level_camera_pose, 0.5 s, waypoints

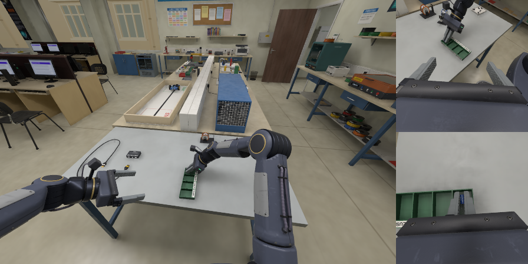R -55 654 533, -65 76 5, 8 0 100, 8. L -227 458 308, 71 53 46, 56 -3 -83, 110. Base. Camera 684, 0 58 81, 100 0 0
R486663383435576505508500600008 L443615327571553546556497417110 B500500500

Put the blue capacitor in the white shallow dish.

R503648383438576519530500595000 L443615327571553547556498417110
